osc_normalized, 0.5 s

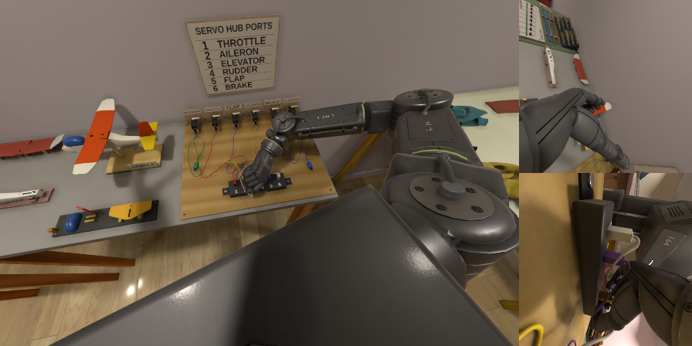R 339 -83 29, 18 83 -53, -95 30 13, 19, tips 15 17 91, 14 59 91, 5 37 62, -8 34 55, -18 33 50. L 461 211 361, 68 -69 -25, -56 -71 43, 81, tips 13 10 103, 18 -89 104, 3 -89 105, -11 -90 102, -24 -88 86. Base. Head -26 60. Camera 112 -28 489, 44 -21 -87, -43 -90 0

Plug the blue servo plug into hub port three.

[-0.030, -0.210, 0.151, -0.220, 0.331, -0.263, 0.61, -0.001, 0.013, 0.001, 0.002, 0.007, 0.004, 0.000, 0.000, 0.003, 0.000, 0.000, 0.004, -0.002, 0.002, 0.004, 0.000, 0.000, 0.000, 0.000, 0.000, 0.000, -1.00, 0.000, 0.000, 0.000, 0.000, 0.000, 0.000, 0.000, 0.000, 0.000, 0.000, 0.000, 0.000, 0.000, 0.000, 0.000, 0.000, 0.000, 0.000, 0.000, 0.000]
